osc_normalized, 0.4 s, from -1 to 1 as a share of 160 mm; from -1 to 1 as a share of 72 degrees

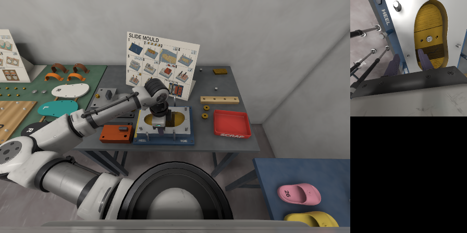R 571 61 62, 0 0 -100, 100 -3 0, 49. Base. Head 0 54. Camera 243 0 605, 58 0 -81, 0 -100 0

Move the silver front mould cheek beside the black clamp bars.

[0.000, 0.000, -0.174, 0.000, 0.000, 0.000, 0.11, 0.000, 0.000, 0.000, 0.000, 0.000]
